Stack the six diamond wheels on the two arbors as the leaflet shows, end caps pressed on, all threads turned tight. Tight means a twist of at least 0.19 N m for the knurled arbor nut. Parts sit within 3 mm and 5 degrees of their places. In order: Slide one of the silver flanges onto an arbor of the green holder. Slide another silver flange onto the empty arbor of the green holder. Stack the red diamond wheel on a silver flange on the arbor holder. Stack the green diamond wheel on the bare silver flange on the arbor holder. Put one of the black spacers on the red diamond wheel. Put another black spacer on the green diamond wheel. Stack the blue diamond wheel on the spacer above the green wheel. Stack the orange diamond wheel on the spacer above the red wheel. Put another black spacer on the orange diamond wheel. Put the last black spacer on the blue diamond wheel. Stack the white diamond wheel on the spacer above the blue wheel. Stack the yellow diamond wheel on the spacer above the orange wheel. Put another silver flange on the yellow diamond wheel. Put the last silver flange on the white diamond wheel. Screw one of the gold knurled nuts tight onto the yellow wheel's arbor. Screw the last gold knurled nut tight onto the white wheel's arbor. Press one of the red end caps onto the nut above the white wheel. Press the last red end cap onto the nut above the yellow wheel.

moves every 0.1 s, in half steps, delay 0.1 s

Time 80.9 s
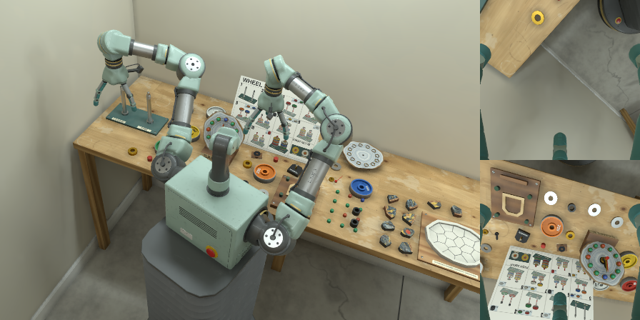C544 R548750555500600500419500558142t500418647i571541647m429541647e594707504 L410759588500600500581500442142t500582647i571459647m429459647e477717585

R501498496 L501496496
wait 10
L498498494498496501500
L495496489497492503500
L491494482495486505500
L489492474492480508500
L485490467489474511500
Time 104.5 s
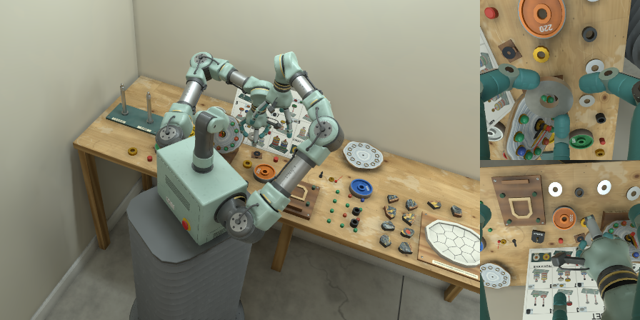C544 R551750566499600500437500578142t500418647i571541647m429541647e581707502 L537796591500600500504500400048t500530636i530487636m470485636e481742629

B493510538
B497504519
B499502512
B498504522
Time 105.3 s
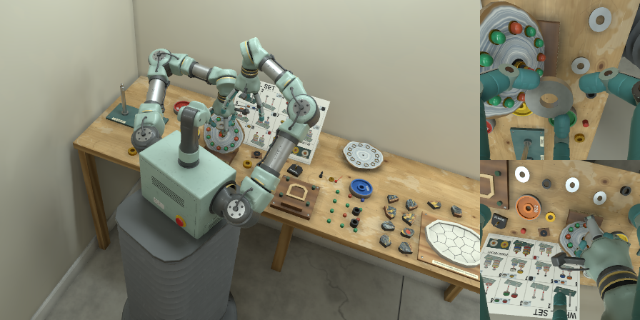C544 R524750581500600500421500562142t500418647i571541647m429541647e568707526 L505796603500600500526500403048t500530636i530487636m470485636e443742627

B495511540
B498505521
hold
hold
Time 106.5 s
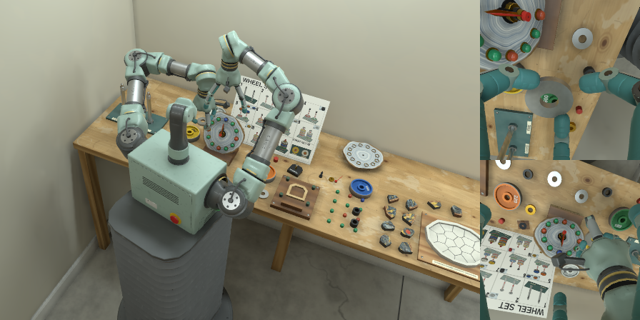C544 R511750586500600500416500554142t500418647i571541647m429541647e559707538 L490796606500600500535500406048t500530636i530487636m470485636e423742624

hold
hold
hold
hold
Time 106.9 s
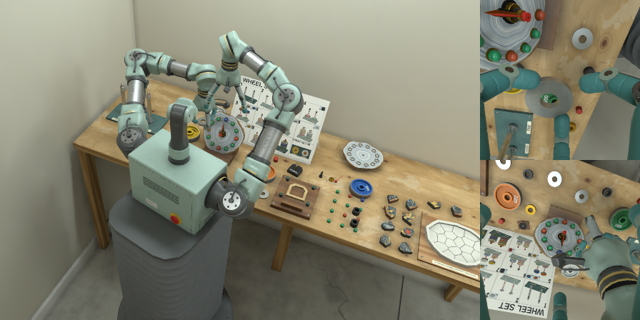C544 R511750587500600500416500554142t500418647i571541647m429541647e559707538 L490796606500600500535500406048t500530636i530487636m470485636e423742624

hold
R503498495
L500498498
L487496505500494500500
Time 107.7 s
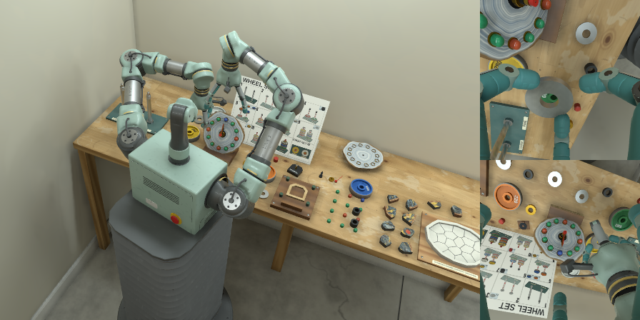C544 R511750586500600500416500554142t500418647i571541647m429541647e559707538 L485796609500600500543500410048t500530636i530487636m470485636e418742623

L400494559500456500500
L397492561500454500500
L395494562500452502500
L395492564502452502500
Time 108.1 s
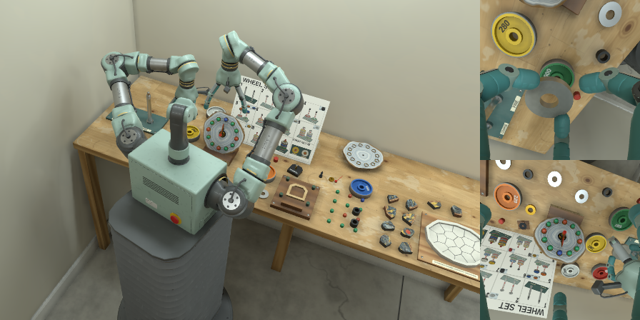C544 R511750586500600500416500554142t500418647i571541647m429541647e559707538 L469795620501600500564499423048t500530636i530487636m470485636e401745619

L395494562500452502500
L395494564500452502500
L395494564500452502500
L395494564502452502500
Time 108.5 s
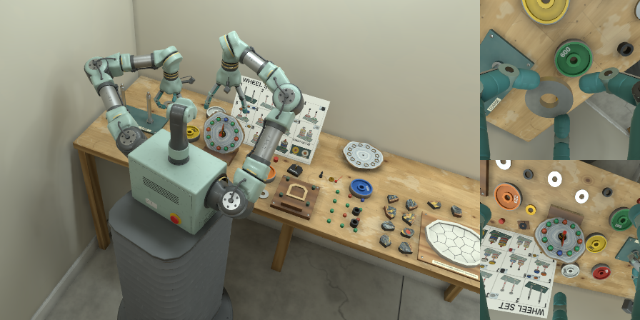C544 R511750586500600500416500554142t500418647i571541647m429541647e559707538 L452794630500600500582500443048t500530636i530487636m470485636e387748613

L395494562502452500500
L395494562500452500500
L395492562500452500500
L395492562500452502500
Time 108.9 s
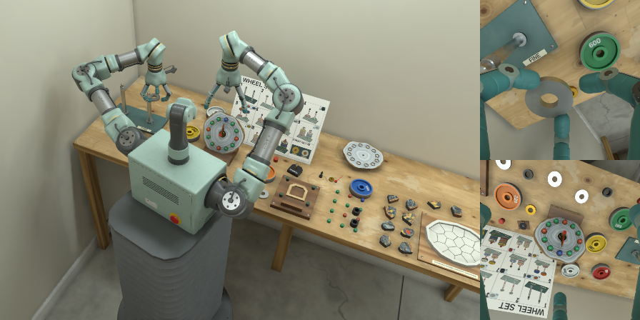C544 R511750586500600500416500554142t500418647i571541647m429541647e559707538 L434794641501600500595499468048t500530636i530487636m470485636e376752607

L395494564500452502500
L395494564500452502500
L395494564500452502500
L395494562502452502500
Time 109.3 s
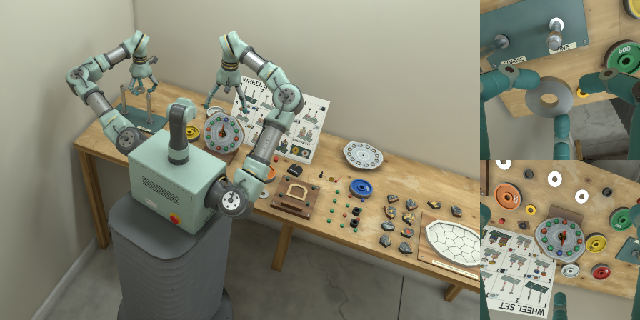C544 R511750586500600500416500554142t500418647i571541647m429541647e559708538 L417793652501600500600499494048t500530636i530487636m470485636e371754603

L397496561502452502500
L404498556502454502500
L415502549500460502500
L432504537500468502500
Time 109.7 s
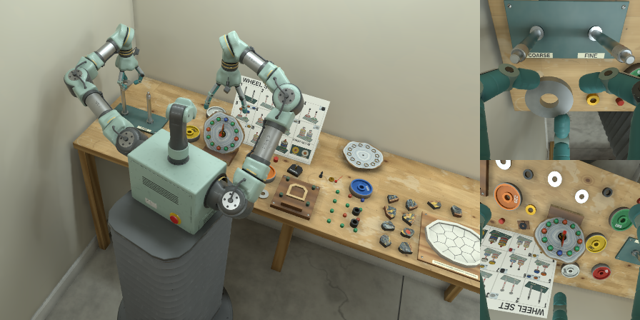C544 R511750586500600500416500554142t500418647i571541647m429541647e559708538 L401793663501600500598499521048t500530636i530487636m470485636e370755602

L453506527500476502500
L472506514
L487506505
hold
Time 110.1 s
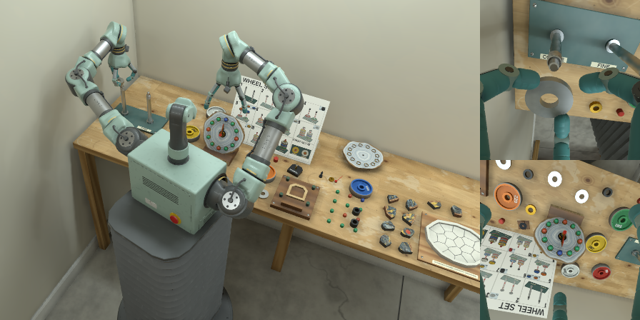C544 R511750587500600500416500554142t500418647i571541647m429541647e559708538 L393795668500600500594500534048t500530636i530487636m470485636e371755603

L500498498502498500500
hold
hold
hold
hold
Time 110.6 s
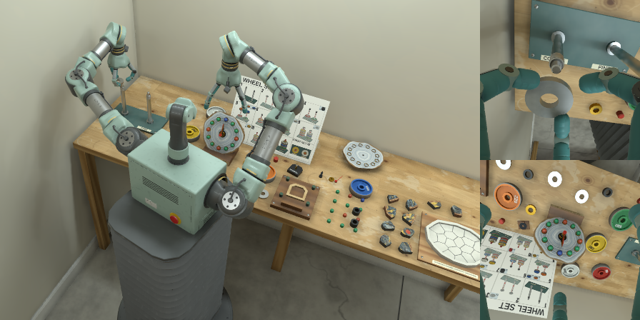C544 R511750586500600500416500554142t500418647i571541647m429541647e559708538 L392796668500600500594500534048t500530636i530487636m470485636e371755603

hold
L508506509
L515516521
L516526527
L515530523
L509532512
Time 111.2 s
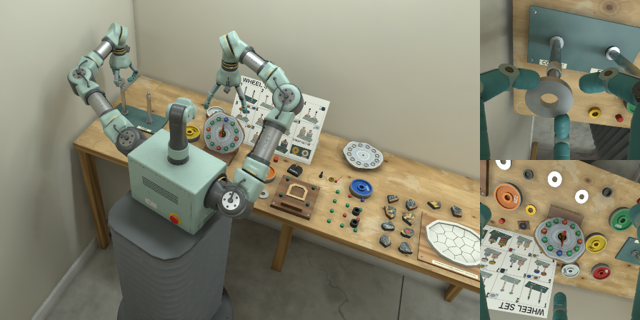C544 R511750586500600500416500554142t500418647i571541647m429541647e559708538 L394798671500600500594500534048t500530636i530487636m470485636e373755605

L505532503
L502528498500500500500
L499522496
L499512496
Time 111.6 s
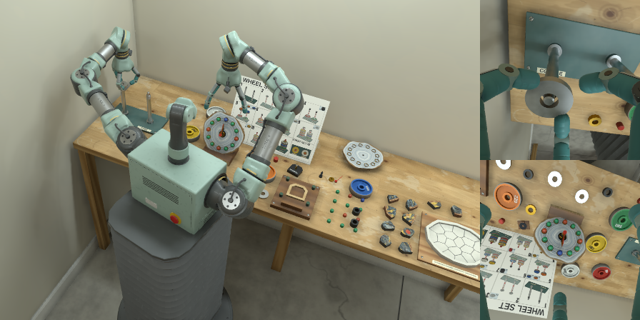C544 R511750587500600500416500554142t500418647i571541647m429541647e559707538 L395804673500600500594500535048t500530636i530487636m470485636e374757606

L501504496
hold
hold
hold
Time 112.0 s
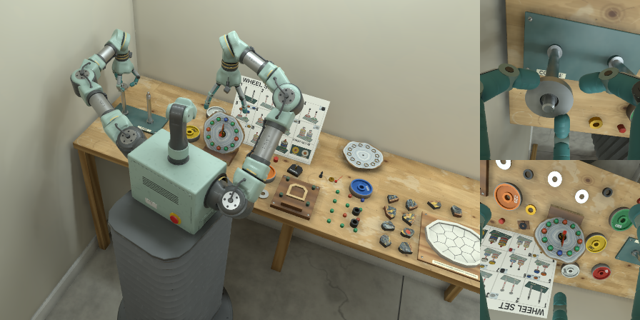C544 R511750586500600500416500554142t500418647i571541647m429541647e559707538 L395806673500600500594500534048t500530636i530487636m470486636e374757606

L501506496499500506500
L502516498497500513500
L503528497494500518500
L503532497492500520500m508502497
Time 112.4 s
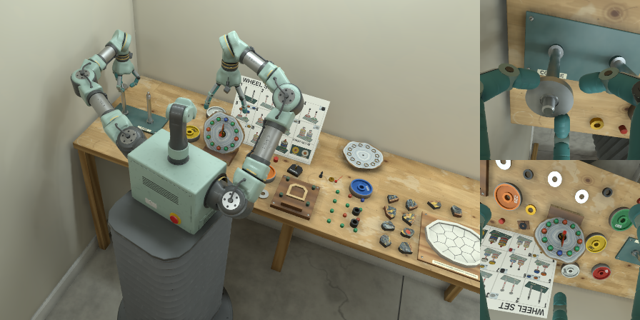C544 R511750586500600500416500554142t500418647i571541647m429541647e559707538 L395807673497600499594503535047t500530636i530487636m470486636e374758606

L503536497493500522500
L502536498493500522500
L503538497493500524500
L503538497491500524500
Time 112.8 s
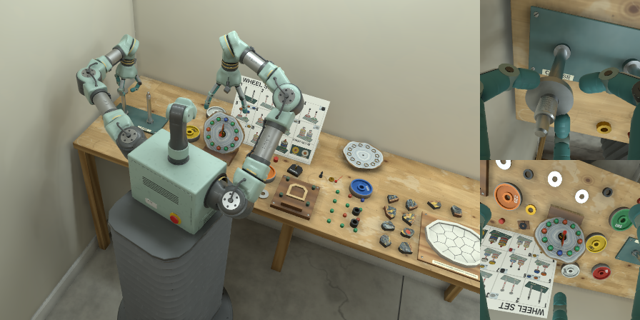C544 R511750587500600500416500554142t500418647i571541647m429541647e559707538 L395814673484599494593517534047t500530636i530487636m470486636e379758610

L503538497491500524500
L503538497491500523500
L503544497493500522500
L503550497493500522500
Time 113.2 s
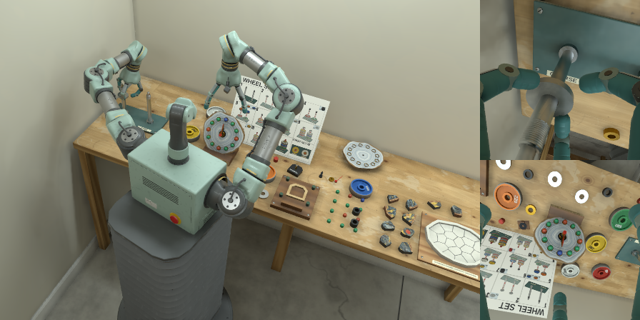C544 R511750586500600500416500554142t500418647i571541647m429541647e559707538 L395820673473596490590529533048t500530636i530487636m470486636e384759613

L503558495494500520500
L503564495495500515500
L501566496
L501564496
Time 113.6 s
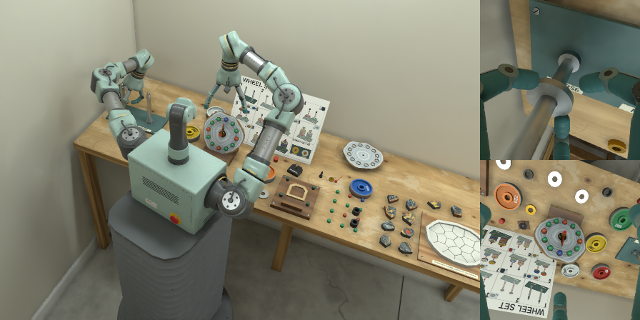C544 R511750586500600500416500554142t500418647i571541647m429541647e559707538 L395829673462591486586541532048t500530636i530486636m470486636e389763617

L501552496
L501538496t500499499
L501520496500500500500t500501499i494500498m506501498
Lt500503500i498498500m502498500
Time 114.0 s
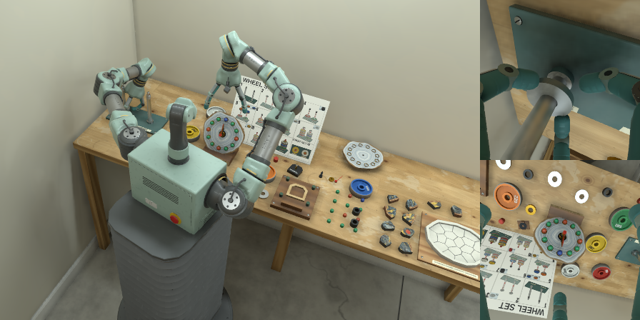C544 R511750586500600500416500554142t500418647i571541647m429541647e559707538 L395839673460591486585542531048t500529636i530486636m470486636e391767618

L502500498t500506501i501496501m499497502
Lm498496502
Li501497501
L499494496m499499500
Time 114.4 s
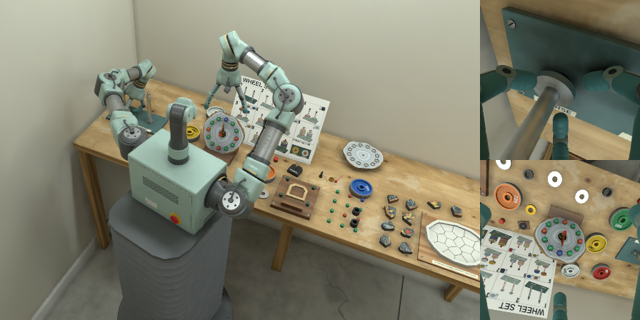C544 R511750586500600500416500554142t500418647i571541647m429541647e559707538 L395840673460591485585542531053t500534636i530483637m470483637e391768618

L501492496
hold
L501490496t500501501
hold
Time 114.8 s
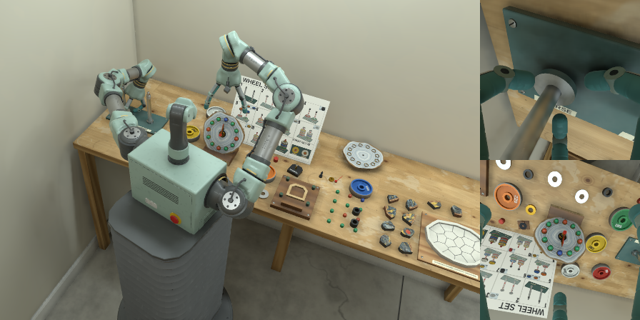C544 R511750586500600500416500554142t500418647i571541647m429541647e559707538 L395840673460591485585542531055t500535637i531482637m469482637e391768618

hold
hold
hold
R517502484 L508476500
R535508472500498500500 L517456502t500502502i503498505m496498505
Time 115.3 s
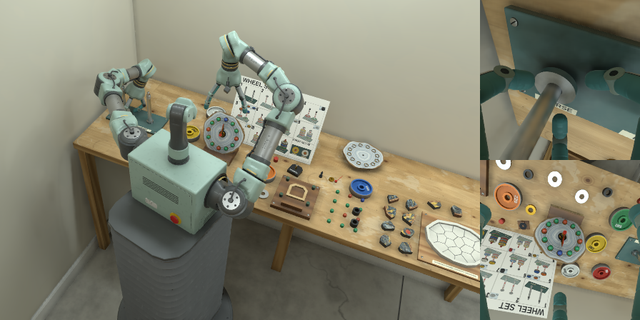C544 R511750586500600500416500554142t500418647i571541647m429541647e559707538 L395839673460591485585542531056t500536638i531482637m469482637e391768618

R562514454500496500500 L524430505500502500500t500507508i506497508m494497508
R583520437500494500500 L526412505500504500500
R598524425500494500500 L521390504502508500500
R605526418500494500500 L514372499502510498500
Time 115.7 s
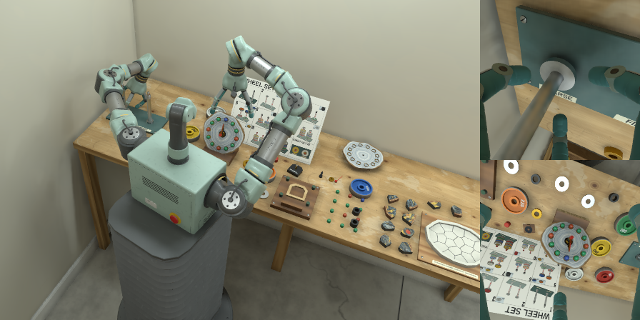C544 R519752581500600500415500552142t500418647i571541647m429541647e568709533 L398831674460591486585542531068t500542644i537479644m463479644e393763619

R608526415500494500500 L507362494502514498500m500500501
R610528415500492500500 L502356491501516496500
R610528415500492500500 L507356486501520496500
R611530417500492500500 L518360478501524496500
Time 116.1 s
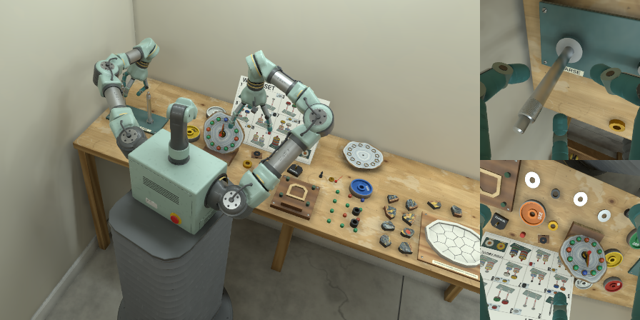C544 R536756568500600500413500549142t500418647i571541647m429541647e585713519 L400810674461591489588541525070t500543646i537479645m463479645e391752617

R613530416500494500500 L535376464501530494500
R613528416500494500500 L552398448501536494500
R612528414500494498500 L569434430500540492500
R610528415500492498500 L578470418498544490500
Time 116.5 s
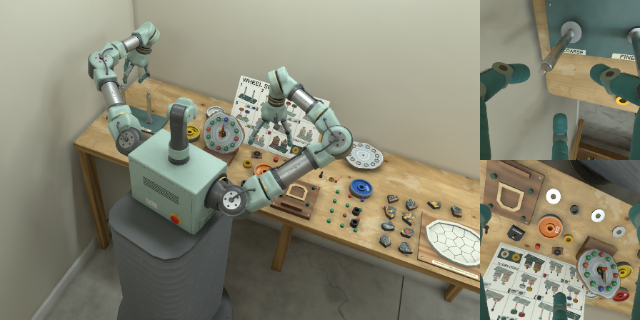C544 R555762555500600501411499546142t500418647i571541647m429541647e598719502 L404790670463593496592537511070t500543646i537479645m463479646e389741612

R610528415500492498500 L585500410498546490500
R609528417 L589516409498548490500
R604526422498494500500 L589528409497548488500
R595524428498494500500 L589534411495548489500
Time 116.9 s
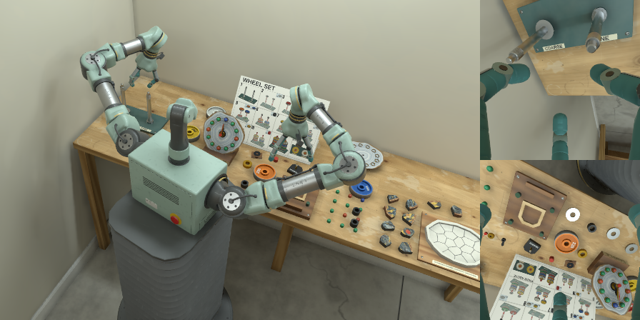C544 R573766542500600501409500542142t500418647i571541647m429541647e606727482 L418787657468595505594533487070t500543646i537479645m463479646e383740608

R577520440 L587540411496548489500
R558514455500496498500 L587542411496546489500
R537508472 L585544412494546489500
R521504483 L586546414494548489500
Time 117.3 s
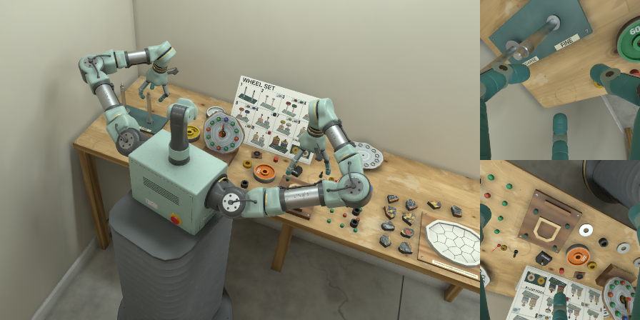C544 R587770532499600500408499539142t500418647i571541647m429541647e608733468 L433794643475596511588527461070t500543646i537479645m463479646e382744609

L586548414492548490500
L586548414492548490500
L586548414492548490500
L586548414492548490500
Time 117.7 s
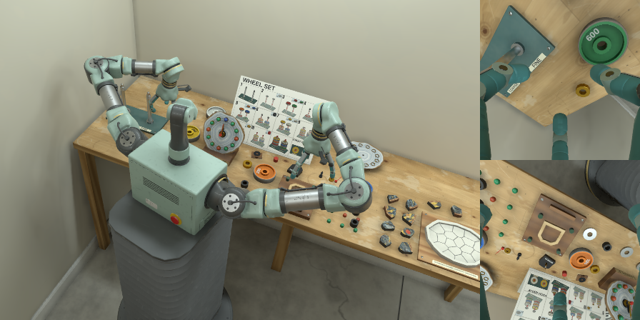C544 R590771530500600500408500539142t500418647i571541647m429541647e608734465 L447802629484598513576521438070t500543646i537479645m463479646e387747613

L586548414490548492500
L586548414490548492500
L586546414490548494500
L586548414490548494500
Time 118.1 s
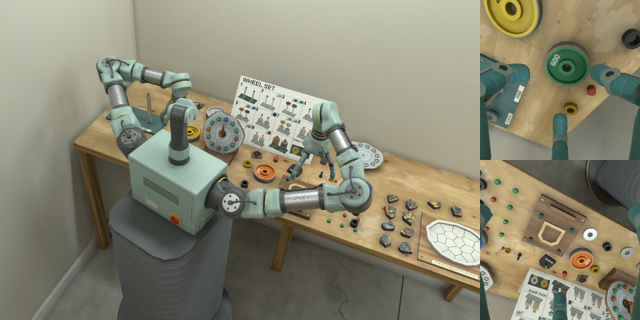C544 R590771530500600500408500539142t500418647i571541647m429541647e608734465 L462810616491599512557515419070t500543646i537479645m463479646e397749619

L586550416489548494500
L586552416489548494500
L583560419489548494500
L579568421489546496500
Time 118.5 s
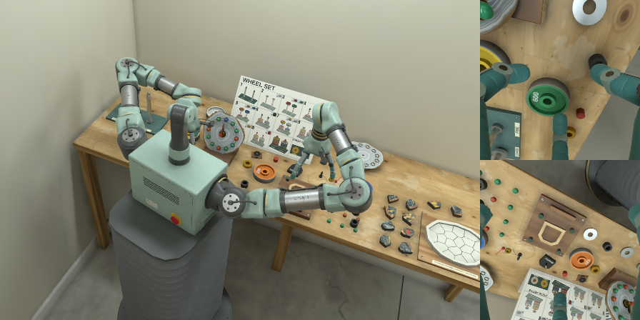C544 R590771530500600500408500539142t500418647i571541647m429541647e608734465 L476818602497600508533509406070t500543646i537479645m463479646e414753625

L569580430489542496500
L555584443489538498500
L537578461493528497500
L520564477496518499500
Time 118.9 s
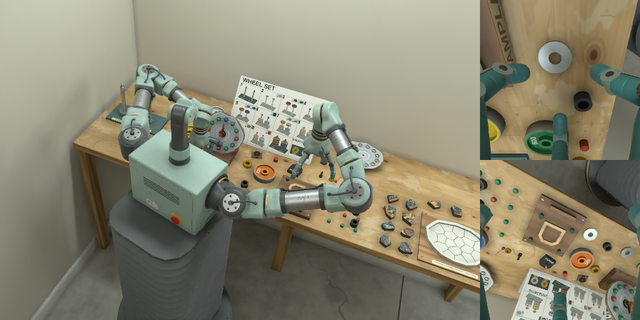C544 R590771530500600500408500539142t500418647i571541647m429541647e608734465 L489831590499600502509502400070t500543646i537479645m463479646e431762628

L508542488498510498500
L501526496
hold
hold
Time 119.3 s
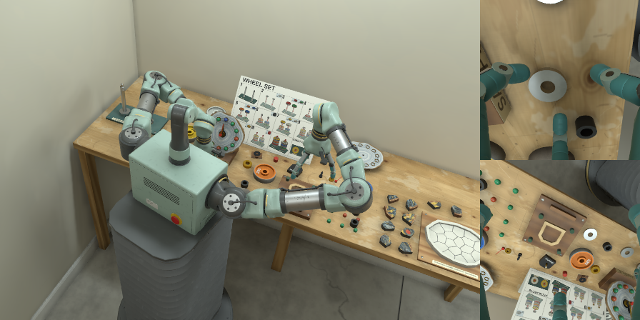C544 R590771530500600500408500539142t500418647i571541647m429541647e608734465 L491839587500600500500500400070t500543646i537479645m463479646e436768628

hold
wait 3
R495496497 L496498501
R493494497 L494498501
hold
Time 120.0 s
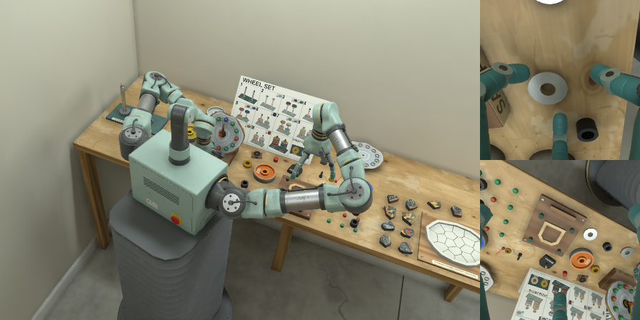C544 R590771530500600500408500539142t500418647i571541647m429541647e608734465 L491840588500600500500500400070t500543646i537479645m463479646e436769628

hold
hold
hold
L496512501
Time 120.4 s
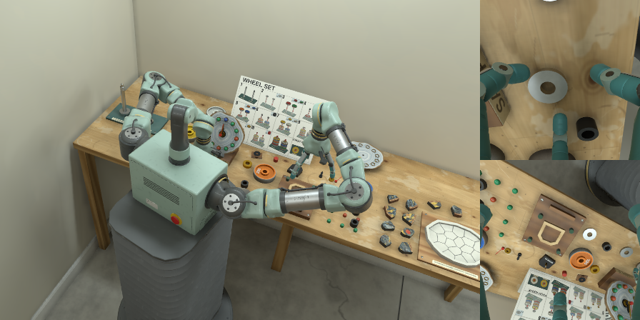C544 R589771529500600500408500539142t500418647i571541647m429541647e608734465 L491840588500600500500500400070t500543646i537479645m463479646e435769628

L496524501
L494534501
L496532499t500496496i496502495m503502495
L498528498t500492492i489506487m510506487
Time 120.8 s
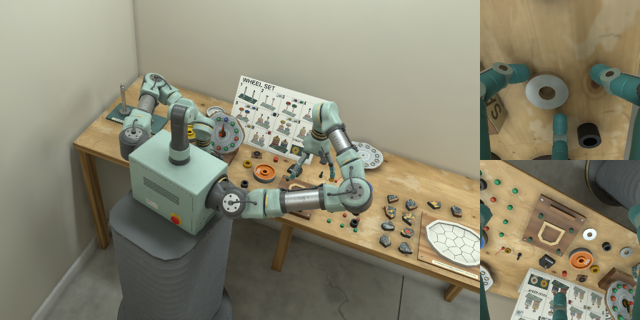C544 R589771529500600500408500539142t500418647i571541647m429541647e608734465 L491844588500600500500500400070t500543646i537479645m463479646e435771628

L498522498t500489488m510505488
L498516500t500489490i491505492m509505491
L498512498i503498503m498498503
L498510498t500496498
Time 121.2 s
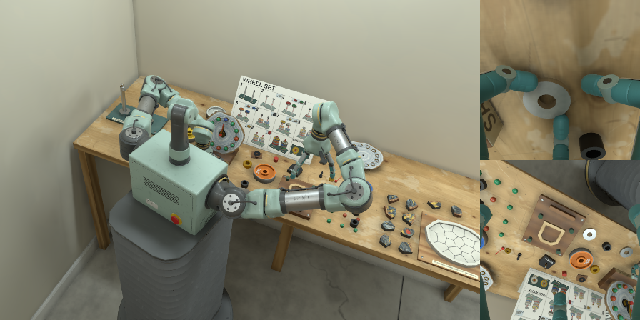C544 R589771529500600500408500539142t500418647i571541647m429541647e608734465 L491848588500600500500500400049t500530633i530485634m470485634e435773628

Lt500497499
L498504498t500501503i497500499m503500499
Lt500505504i494502497m506502497
Lt500503504i491504496m509504496
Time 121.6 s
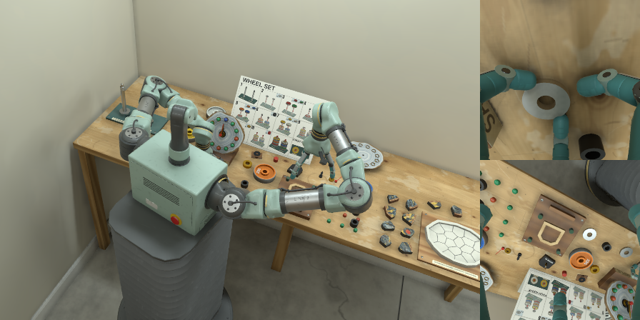C544 R589771529500600500408500539142t500418647i571541647m429541647e608734465 L491848588500600501500501400049t500528634i531483636m469484636e435774628

Lt500501501i490504496m510504496
hold
Lm509503497
Lt500500501
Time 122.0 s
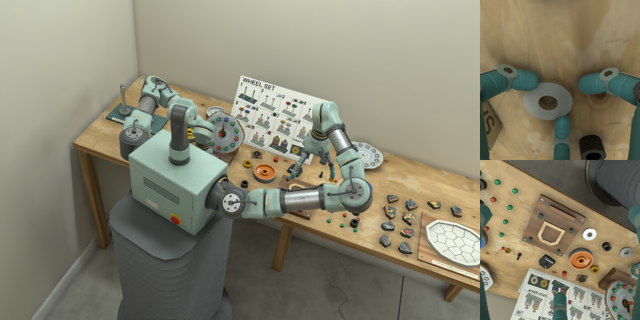C544 R589771529500600500408500539142t500418647i571541647m429541647e608734465 L491848588500600500500500400048t500529635i530486634m470486635e435774628

Li491502498
L496492501
L496480501
L495458503500496500500
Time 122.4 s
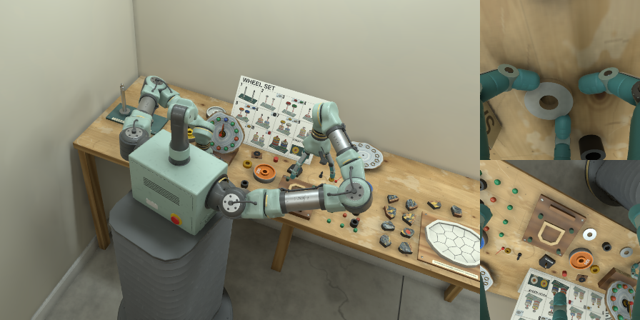C544 R589771529500600500408500539142t500418647i571541647m429541647e608734465 L491848588500600500500500400047t500529636i530487635m470486635e435774627

L491438506500490500500
L488434509500486500500
L489454506500488500500
hold
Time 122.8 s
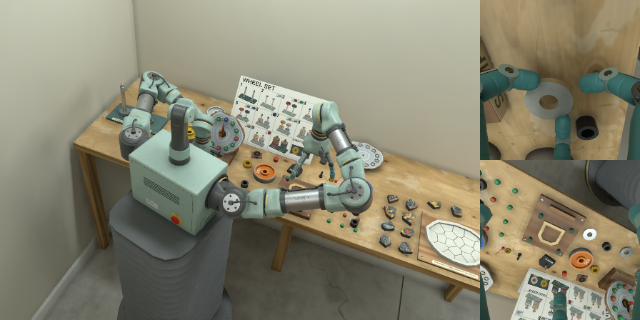C544 R589771529500600500408500539142t500418647i571541647m429541647e608734465 L490839589500600500505500400047t500529636i529487635m470486635e433769628

hold
hold
hold
L498498498
L496496499500498500500
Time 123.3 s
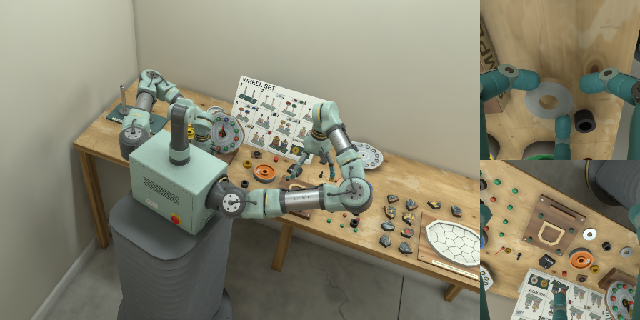C544 R589771529500600500408500539142t500418647i571541647m429541647e608734465 L489838590500600500507500400047t500529636i529487635m470486635e432767628

L484474512500486500500
L471448527500472500500
L456432544500460498500
L446432553500454500500
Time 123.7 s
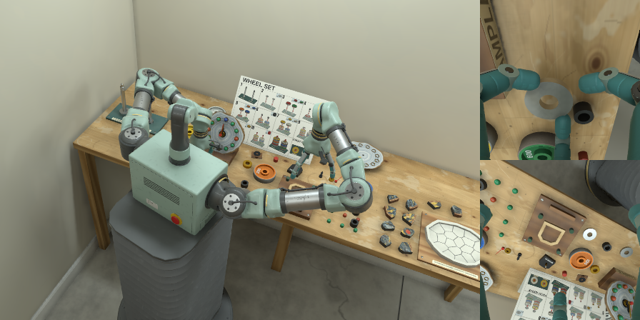C544 R589771529500600500408500539142t500418647i571541647m429541647e608734465 L487833592500600500516500401047t500529636i530487635m470486635e429765628

L441438558500452500500
L439446558500450500500
L439450560500450500500
L437450561500450500500
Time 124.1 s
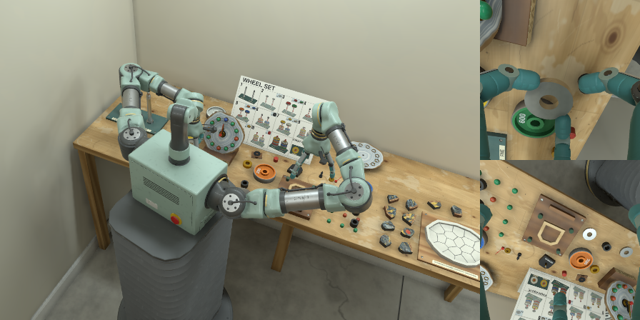C544 R589771529500600500408500539142t500418647i571541647m429541647e608734465 L478824602500600500542500409047t500529636i529487635m470486635e414760626

L437450561500450500500
L437450561500450500500
L437450561500450500500
L437452561500450502500
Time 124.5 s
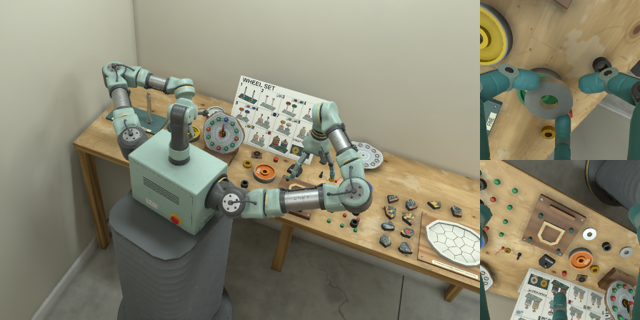C544 R589771529500600500408500539142t500418647i571541647m429541647e608734465 L468816612501600500566499425047t500529636i529487635m470486635e399757621

L439452560500452502500
L439452560500452502500
L439450560500450500500
L437450559502450500500
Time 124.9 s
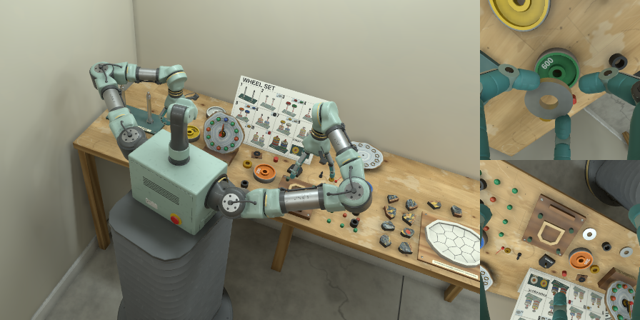C544 R589771529500600500408500539142t500418647i571541647m429541647e608734465 L458808622500600499584500446047t500529636i529487635m470486635e389755616

L437450559502450500500
L437452559500450502500
L439454560500450502500
L439456560500450502500
